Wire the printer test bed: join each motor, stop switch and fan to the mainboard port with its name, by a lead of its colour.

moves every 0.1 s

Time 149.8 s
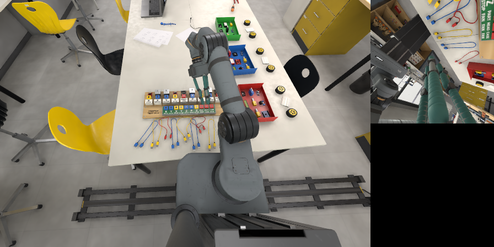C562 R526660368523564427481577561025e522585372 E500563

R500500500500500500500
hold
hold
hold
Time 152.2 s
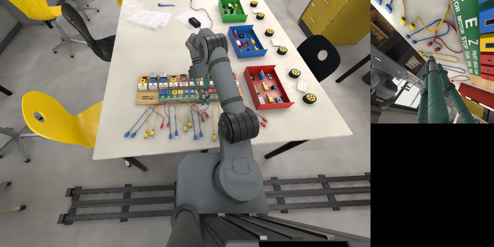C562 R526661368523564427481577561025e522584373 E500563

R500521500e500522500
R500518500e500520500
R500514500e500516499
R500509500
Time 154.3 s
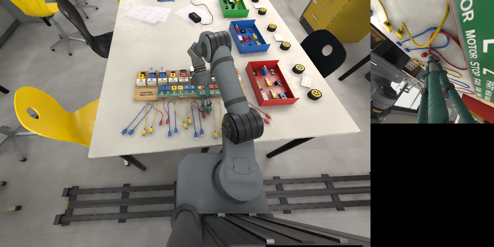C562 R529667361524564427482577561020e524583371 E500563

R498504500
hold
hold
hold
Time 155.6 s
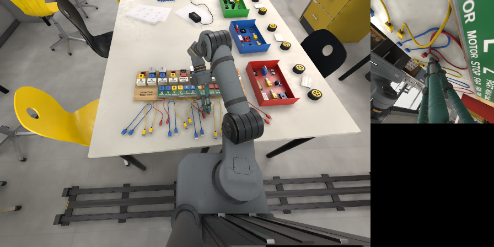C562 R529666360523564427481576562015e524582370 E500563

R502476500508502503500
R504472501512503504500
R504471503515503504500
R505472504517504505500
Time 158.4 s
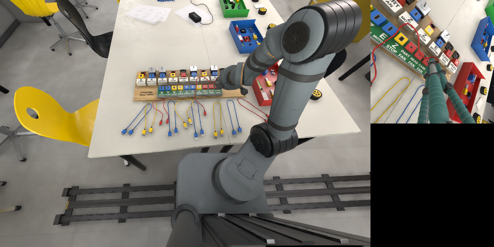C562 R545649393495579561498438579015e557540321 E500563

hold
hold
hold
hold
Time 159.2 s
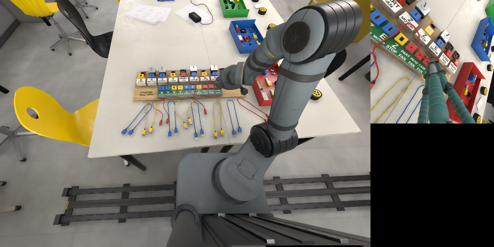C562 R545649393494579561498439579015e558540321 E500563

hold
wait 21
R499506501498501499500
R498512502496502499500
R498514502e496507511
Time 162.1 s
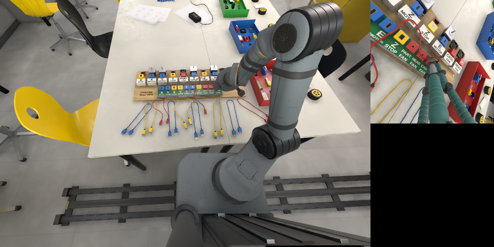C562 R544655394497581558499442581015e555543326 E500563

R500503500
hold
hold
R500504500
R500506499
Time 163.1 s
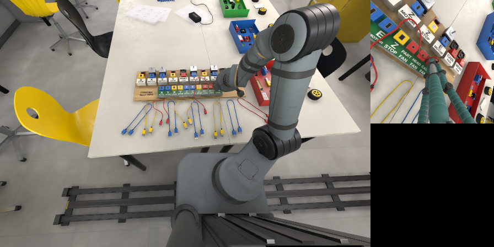C562 R544656394497581559499441581015e555544326 E500563

R501506497e502504499
hold
R501506498
R501506498498500500500
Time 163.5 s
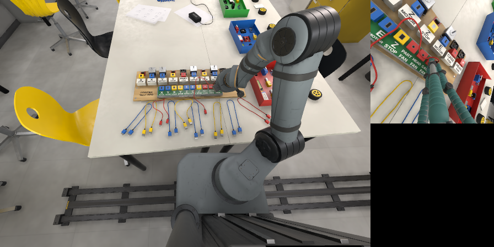C562 R544656394497581559499441581015e556545326 E500563

hold
hold
hold
R501507497
R501508497
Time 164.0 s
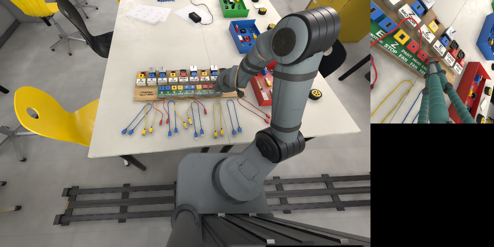C562 R544657394497580559499441580015e556545326 E500563

R501508497
R501507497
hold
hold
R501508497
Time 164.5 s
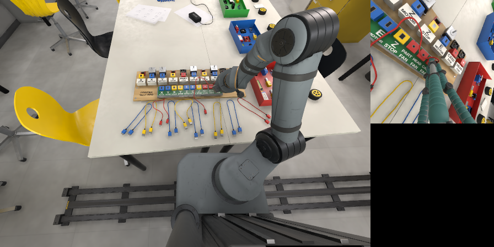C562 R544657394497580559499441580015e556545326 E500563

R501509496
R501509496
hold
hold
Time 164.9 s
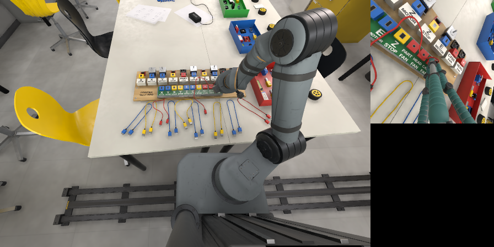C562 R544658394497580560498440580015e556546326 E500563

hold
R501503499
R500499500
R500498500
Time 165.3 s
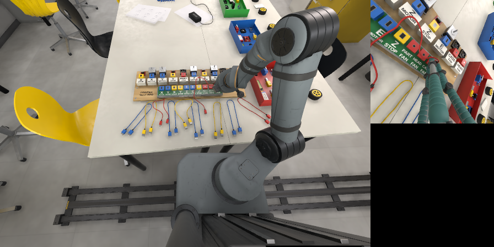C562 R544657394497581558499442581015e556545326 E500563

hold
hold
hold
hold
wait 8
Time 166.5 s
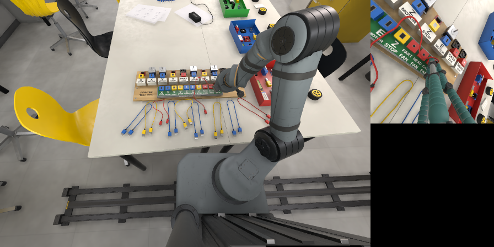C562 R544657394497582557499443582015e556545326 E500563

hold
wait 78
R500498500501500500510
R500498500501500500505
hold
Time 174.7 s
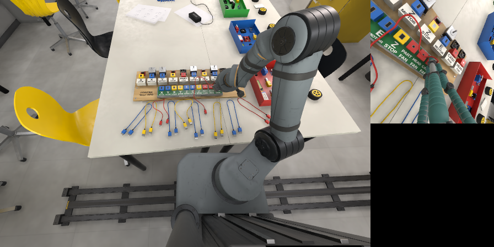C562 R544657394497581558499442581019e556545326 E500563

hold
R500500499499500500506
R501496496
R501492494498500500500
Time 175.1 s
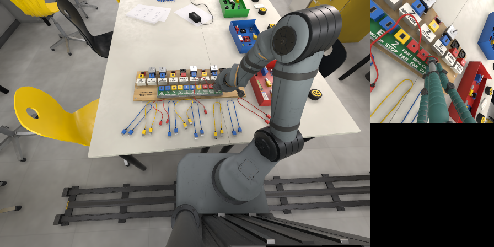C562 R544656393497582557499443582025e556544325 E500563

R501489493496500500500
R501487494494500499500
R500487494494499499500
R497489497495499500500
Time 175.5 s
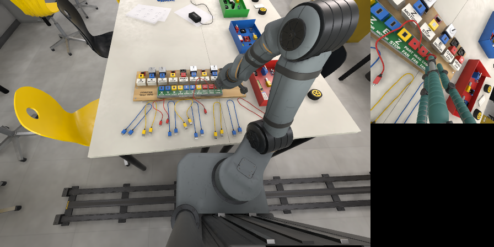C562 R545651391497585552498448585026e555539321 E500563

R498493500496500500500
R498496499496500500500
R497497496495500499500e472497498
R498496497496500499500e473498498
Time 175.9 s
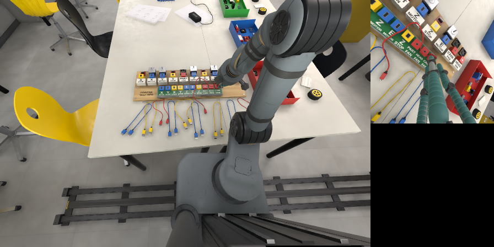C562 R543648390495589546497454589026e548536319 E500563

R500497497496501499500
R501497497496501499500
R501497497496500499500
R500496498496500499500
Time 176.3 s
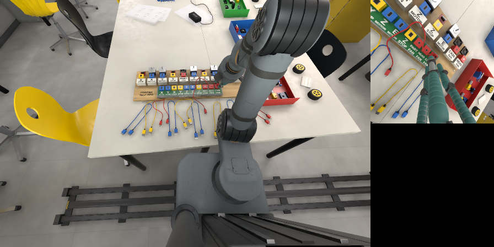C562 R543646388496591541497459591026e540536319 E500563

R499495497494500499500
R494492494489499499500
R491489491483498499500
R490489489480499498500e487505517
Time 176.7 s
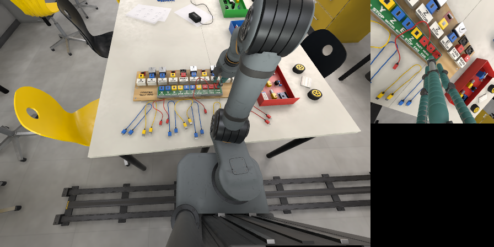C562 R541643386496596529495471596026e535536320 E500563

R489492488480499498500
R486495487480498498500
R485498487480498498500
R485502488480498498500
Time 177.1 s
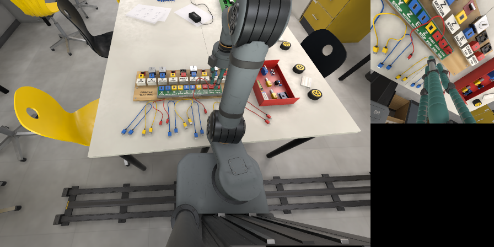C562 R537639381499600500493500600026e532540331 E500563

R484505488480498498500
R484508487480498498500
R486511487480498498500
R487515488480498498500
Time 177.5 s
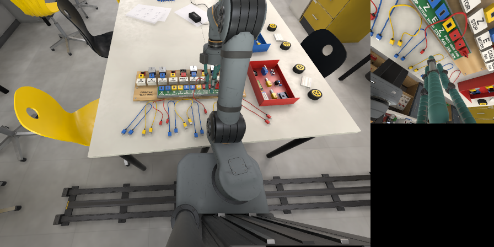C562 R529642375504594467491533594026e528548346 E500563

R488517489480498498500
R490520490481498498500
R492522490481498498500
R494525491481498498500
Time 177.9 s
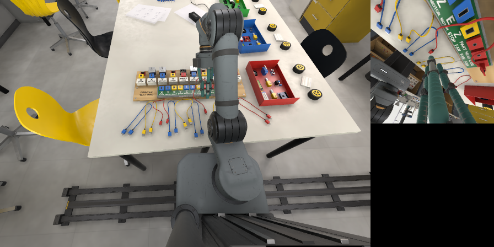C562 R525650371508580441490559580026e525564363 E500563

R496524494484499498500
R498519496488499499500
R499512497492499499500
R500506498
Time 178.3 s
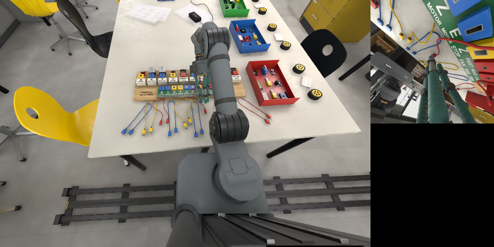C562 R524658369511567427491574566026e523581372 E500563

hold
hold
hold
R501503493500498500500
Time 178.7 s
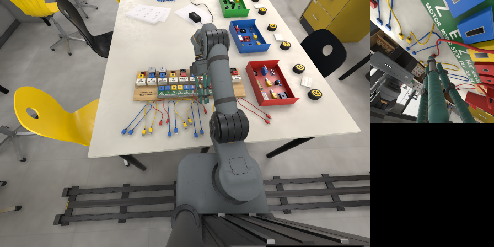C562 R524659369511567426491574566026e523581372 E500563

R502506485500496500500
R503509482500496500500
R503512486500497500500
R502513491500498500500
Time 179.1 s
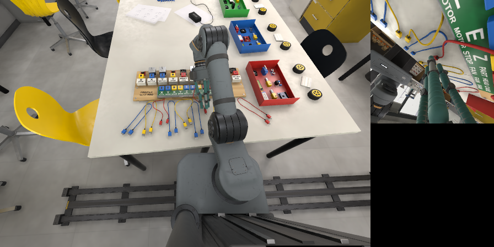C562 R525663362515567427487575565026e521578371 E500563

R501511495
R500508498
R500505500500500500475
R500504501
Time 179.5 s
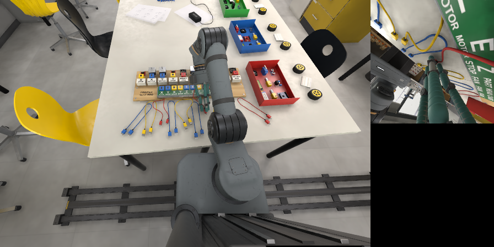C562 R525666361516567427487575565026e520579371 E500563

R500504501
R498503500
hold
hold
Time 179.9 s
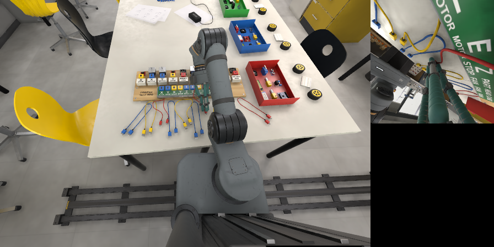C562 R526667361516566427487575565015e520580372 E500563

R498502500
hold
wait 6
R498498500501501501500
R498493500
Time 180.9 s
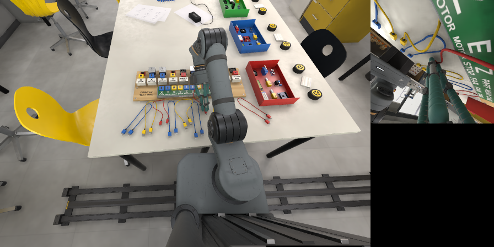C562 R525667361515567427487575565015e520579371 E500563

R501484500503503501500
R504477500505506501500
R508472501508510501500
R511469501510513501500
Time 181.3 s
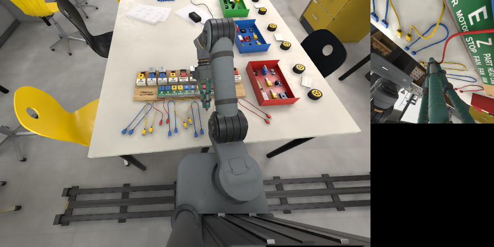C562 R526660361510571431490570571015e525568366 E500563

R514469503511514500500
R516470504511515500500
R518473506511515499500
R520475507511514499500
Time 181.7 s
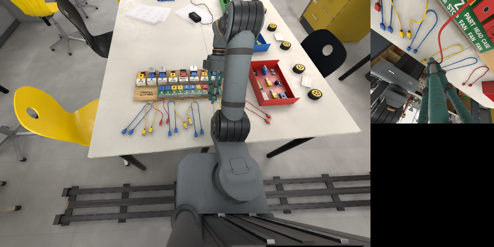C562 R533645363495584446509555583015e535553353 E500563

R522476508511514498500
R523478510511514497500
R523480512511515497500e509487477
R522482513510515496500e507489480
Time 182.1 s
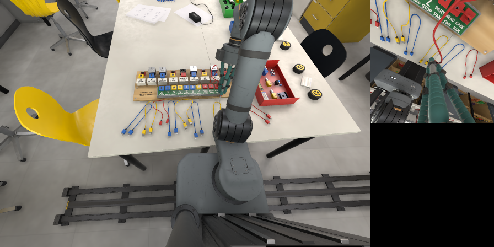C562 R543636367488592463529539587015e541545341 E500563

R522484515510514495500e506491483
R523486517510514494500
R522488519510514494500
R520490521511514493500
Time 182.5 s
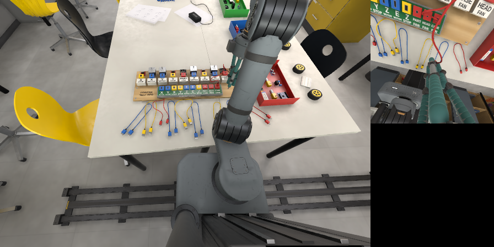C562 R553629374489597480551523583015e544542335 E500563

R518492522510515493500
R516493523510515493500
R515496524509514492500
R513498526509514491500
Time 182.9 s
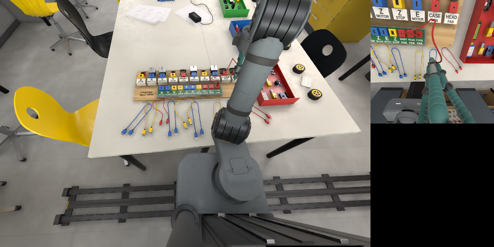C562 R559627382496600494567507574015e543541333 E500563

R510500526508515491500
R508502527508515490500
R506505528508514489500
R503508528507514489500
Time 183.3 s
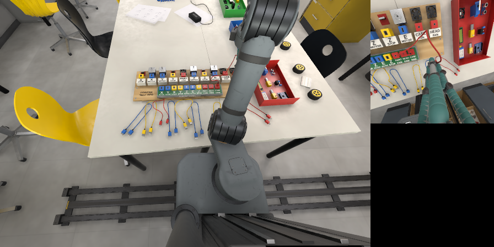C562 R564627393510599504581489557015e539542336 E500563

R500510528506515489500
R498512528506515489500
R495515528505514489500
R492518526504514489500
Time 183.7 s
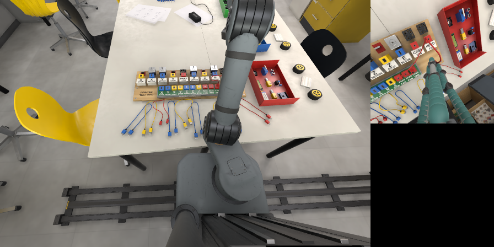C562 R564633407530595508589469534015e532548345 E500563

R490521525504514488500
R488523524503514488500
R486524521502514488500
R486524518502512489500
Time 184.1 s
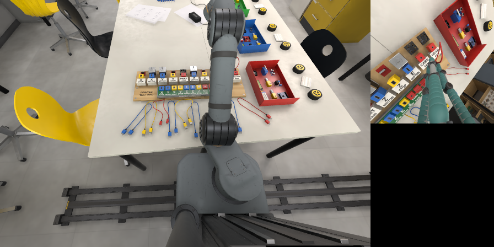C562 R559642417547588503587453513015e524561359 E500563

R489520513502509492500
R492513508501506495500
R496506503
hold
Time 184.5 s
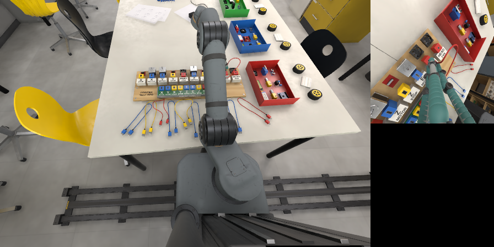C562 R556648421555584499584445504015e519571365 E500563

hold
R500500500500500500500
hold
hold
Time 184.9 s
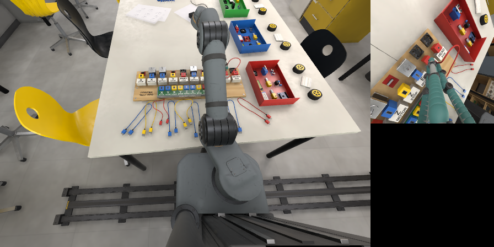C562 R556648421555584500584445504015e519571365 E500563

hold
hold
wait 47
R501505499501500496500
R502511499502500492500
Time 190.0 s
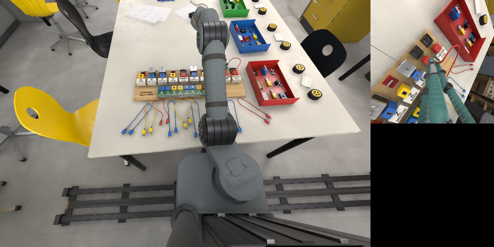C562 R556649421556583500583444504015e518571365 E500563

R501513499501500492500
R501511499
R501508499500500498500
R501505500
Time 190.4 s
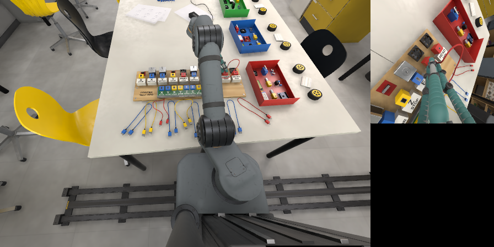C562 R556653421563578501578437503015e515574366 E500563

R500504500
R500503500500500501500
hold
hold
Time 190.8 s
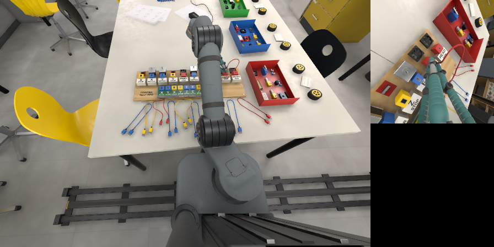C562 R557653421563578501578437503015e515574366 E500563

R501504500
R501505500
R501505500
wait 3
R502508499
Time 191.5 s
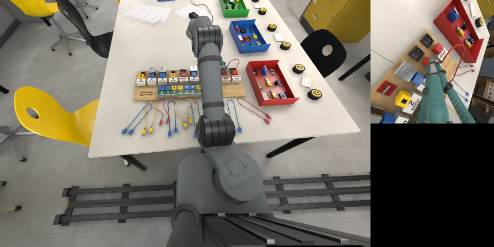C562 R556654421563578501578437503015e515575366 E500563

R502511499
R502513499
R502515499
hold
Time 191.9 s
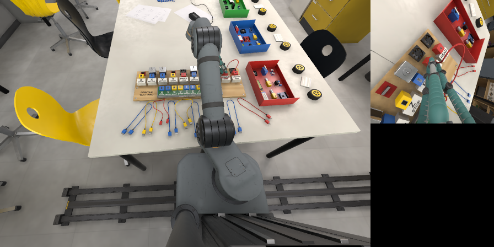C562 R557655422564577502577436502015e514576367 E500563

hold
hold
R501509499
R500504499
R499500499
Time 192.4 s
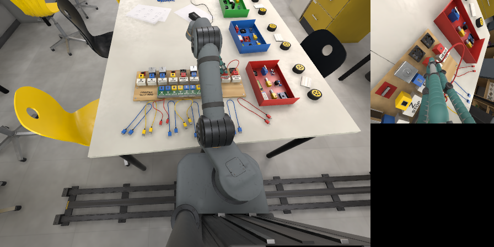C562 R557655421563577502577436503015e514576367 E500563

R499499499
hold
hold
hold
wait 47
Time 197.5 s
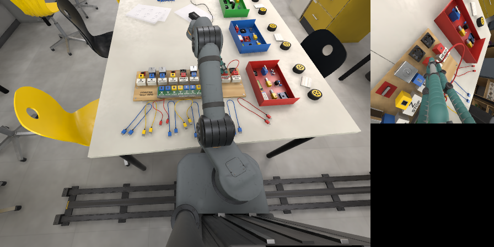C562 R557655421563578501578437503015e515575366 E500563

R499499499500500500510
R499499499500500500505
hold
hold
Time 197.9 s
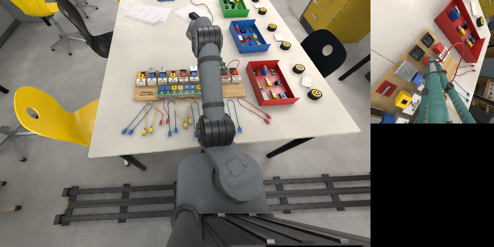C562 R556655421563578501578437503020e515575366 E500563

R499498500500500500505
R496494500
R491489499500499501500
R487483499499497503500
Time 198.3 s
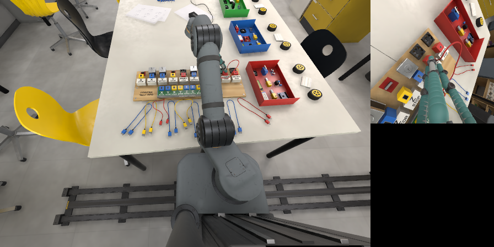C562 R554652421562579502579438504025e514573365 E500563

R485478498499494505500
R486477496499490508500
R487478495499487510500
R489479493498485511500
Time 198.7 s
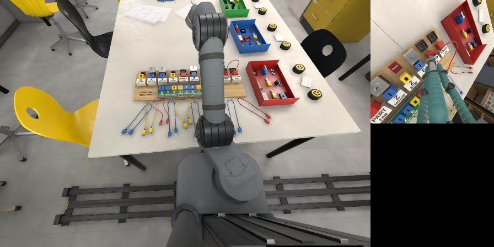C562 R548643420553585509583447515025e515562358 E500563

R492480492497485512500
R495480490496485512500
R497481488496485511500
R498482487495485511500
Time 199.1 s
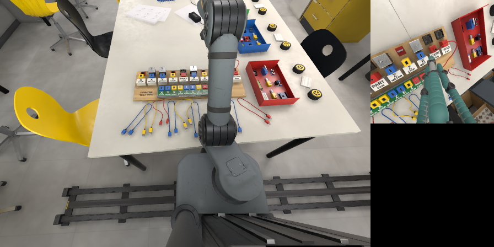C562 R545634414533593515584464540025e521551348 E500563

R501483485494485511500
R504484484493485511500
R506484482493485510500
R507485480492485510500
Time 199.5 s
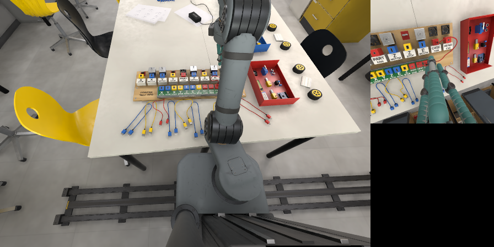C562 R547627407515598511577481561025e530545342 E500563

R509486478491485509500
R511487477491485509500
R513488476491485508500
R515489474490485508500
